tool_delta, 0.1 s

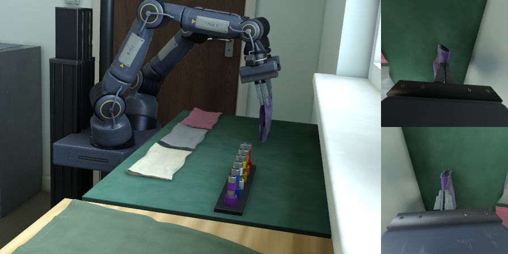R 246 289 1480, 27 96 -6, -94 27 21, 2. L 282 288 1635, 26 96 -6, 94 -27 -21, 2. Base. Camera 1206, 2 25 97, 100 -6 0

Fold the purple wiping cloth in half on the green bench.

R525503499502500500498 L475497500498500500498 B500500500
